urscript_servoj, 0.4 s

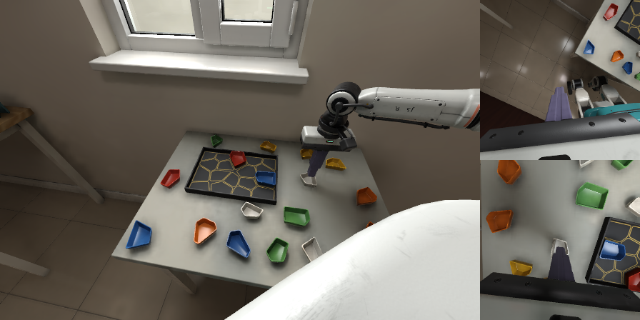R joints 101 83 -113 110 -93 79 -119, 376 -431 56, 0 0 -100, 56 83 0, 0. L joints -6 127 31 118 -47 90 -139, 326 297 321, 0 0 -100, 0 -100 0, 0. Torso joints 327. Base. Head -28 46. Camera 141 -38 517, 62 -33 -72, -47 -88 0
servoj([1.7633, 1.4532, -1.9640, 1.9251, -1.6215, 1.3735, -2.0806]) # right
rq_move(255) # right
servoj([-0.1070, 2.2245, 0.5487, 2.0535, -0.8158, 1.5724, -2.4341]) # left
rq_move(255) # left
set_torso([0.327])
set_base([0.000, 0.000, 0.0000])
set_head([-0.4864, 0.8011])

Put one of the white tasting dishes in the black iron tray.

servoj([1.7027, 1.4372, -1.9893, 1.9047, -1.6515, 1.2946, -2.0649]) # right
rq_move(254) # left
